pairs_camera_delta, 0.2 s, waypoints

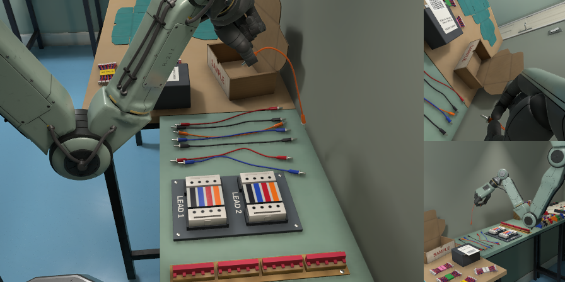R 83 -165 803, 54 63 56, -3 -65 76, 0, tips 23 45 129, 25 66 131, 8 54 76, -14 51 68. Base. Camera 633, 1 -77 -64

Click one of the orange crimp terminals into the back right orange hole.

position x=-6 y=-5 z=-8 rotation rx=-0.5 ry=+2.5 rz=-3.8 thumb thumb_x=+1 thumb_y=+8 thumb_z=-4 index index_x=+2 index_y=-9 index_z=-5 middle middle_x=+0 middle_y=-1 middle_z=+1 ring ring_x=+0 ring_y=+0 ring_z=+0 | base forward=+0 left=+0 turn_left=+0.0
